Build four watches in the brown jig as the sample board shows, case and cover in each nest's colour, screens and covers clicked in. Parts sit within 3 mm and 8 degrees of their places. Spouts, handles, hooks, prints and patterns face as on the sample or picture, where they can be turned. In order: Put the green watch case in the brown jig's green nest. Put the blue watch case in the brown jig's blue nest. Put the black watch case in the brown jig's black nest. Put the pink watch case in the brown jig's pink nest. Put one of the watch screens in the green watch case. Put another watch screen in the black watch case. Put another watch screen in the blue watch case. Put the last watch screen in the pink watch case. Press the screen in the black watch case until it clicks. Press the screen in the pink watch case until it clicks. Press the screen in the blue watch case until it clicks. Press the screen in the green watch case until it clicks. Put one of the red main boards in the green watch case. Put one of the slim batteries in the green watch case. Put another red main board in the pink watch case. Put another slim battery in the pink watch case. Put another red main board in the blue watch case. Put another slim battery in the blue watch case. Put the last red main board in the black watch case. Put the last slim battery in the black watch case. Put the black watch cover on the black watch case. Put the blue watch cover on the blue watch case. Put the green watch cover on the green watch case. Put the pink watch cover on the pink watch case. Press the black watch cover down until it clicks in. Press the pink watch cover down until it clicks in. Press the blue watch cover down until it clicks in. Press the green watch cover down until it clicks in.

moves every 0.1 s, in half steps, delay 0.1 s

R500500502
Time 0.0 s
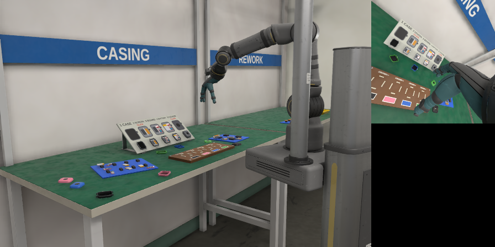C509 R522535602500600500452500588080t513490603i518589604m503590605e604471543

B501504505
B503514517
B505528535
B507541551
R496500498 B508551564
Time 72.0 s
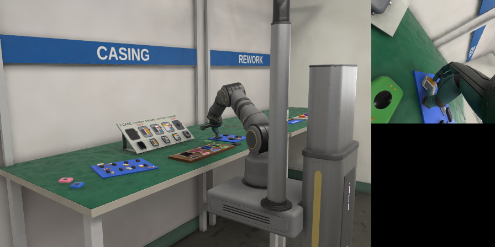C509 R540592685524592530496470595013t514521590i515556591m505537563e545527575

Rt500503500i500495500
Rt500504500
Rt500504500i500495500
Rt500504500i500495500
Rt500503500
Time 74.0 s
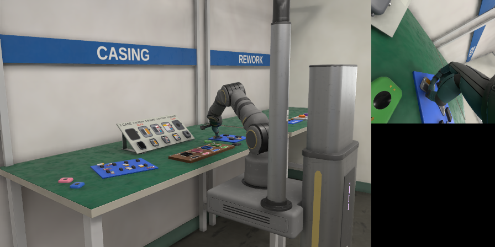C509 R540591685524592530496470595000t514531590i516546591m505537560e545526574

R492472492
R494474492
R496482494
R498490496
hold
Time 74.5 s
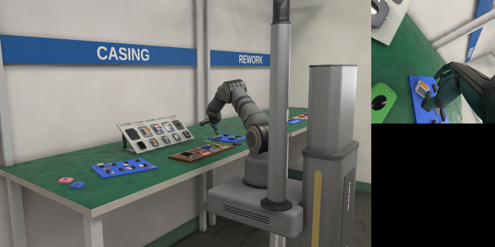C509 R538586683524592530496470595023t513515590i514564591m505537562e546523572

hold
R500498500
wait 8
R500494500496492500500
R498490498490486500500
R498496498488480502500
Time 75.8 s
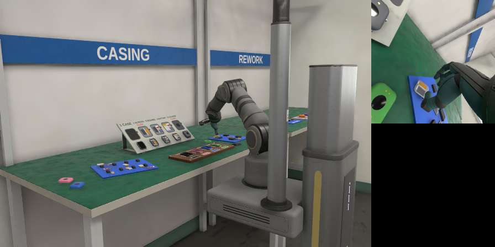C509 R538585683524593529494471596023t514515590i514564591m505537562e548522572

R496506498488480502500
R498510498490484502500
hold
hold
R498500500500500500500
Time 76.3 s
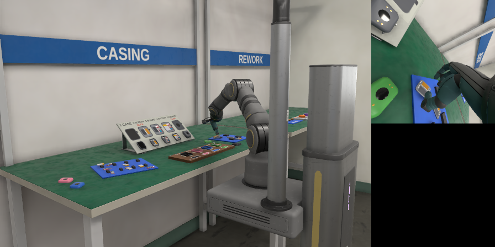C509 R538586683520595525484478596023t514515590i514564591m505537562e554522574

R500500500
hold
hold
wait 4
R502510502
R504522506
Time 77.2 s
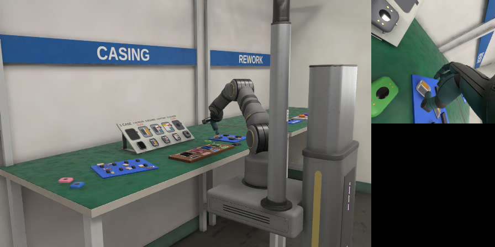C509 R538586683520595525484478596023t514515590i514564591m505537562e553522574

R506530508
R506532510
R506526508
R504520506
hold
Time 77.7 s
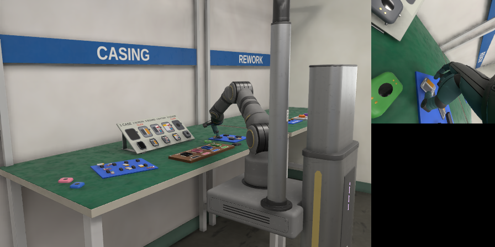C509 R539591684520595525484478596023t514515590i514564591m505537562e553525576

hold
hold
R500500500
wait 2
Rt500505500i500495500
hold
Ri500495500
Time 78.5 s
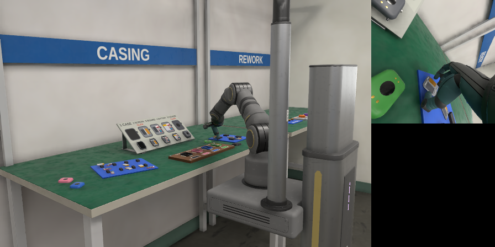C509 R539593685520595525484478596020t513517591i514562591m505537562e553526576

Ri501495500
Rt500502500i500498500
Rt500499499
Rt500500499m500500498
Rt500502499i500497499m500500497
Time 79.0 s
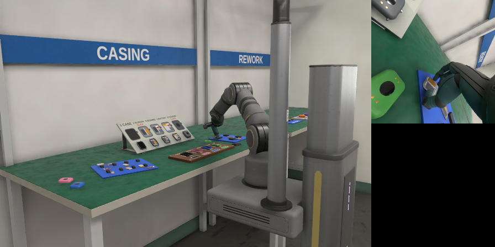C509 R539593685520595525484478596016t513519591i514559592m505537562e553526576

hold
Rm500500497
hold
hold
R500492500
R500484498500500502500
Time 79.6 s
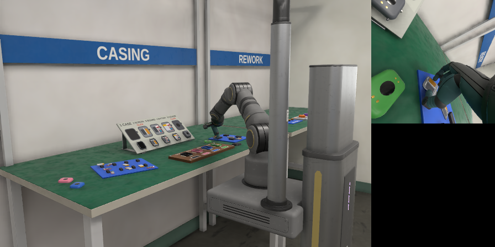C509 R539593685520595525484478596016t514519591i514559592m505537558e553526576

R496468490500502502500
R489456478500504504500
R478448455500510506500
R467444429498518508500
R454446398496526512500e471426421
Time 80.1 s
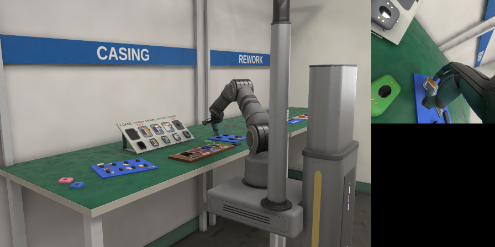C509 R538587682519595525486477596016t514519591i514559592m505537558e553521573

R443450374495532514500
R436464358493536516500
R432478349493538516500
R432492347493538516500
R432498345491540514500
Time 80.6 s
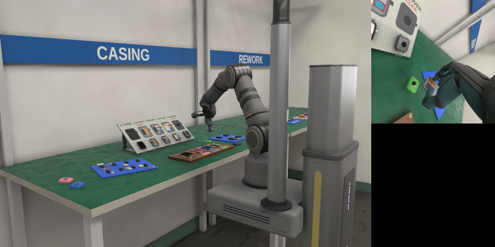C509 R527578657514597519509480598016t514519591i514559592m505537558e547507555

R432500345491540514500
R430502345489540514500
R430510345490540512500
R430520345488540512500
R430530347488538510500
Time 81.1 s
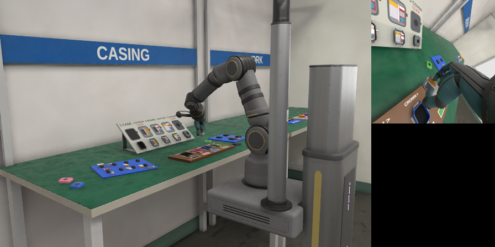C509 R513578625507599511537488592016t514519591i514559592m505537558e547500540

R432536353488538510500
R441540368488534508500
R450540390490528506500
R463532419492522504500
R476524447494514502500
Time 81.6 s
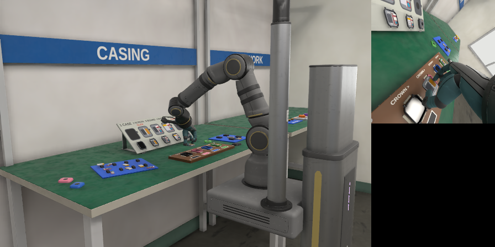C509 R501585596501600503559497581016t514519591i514559592m505537558e544500535

R487512471496508502500
hold
hold
hold
R500500502
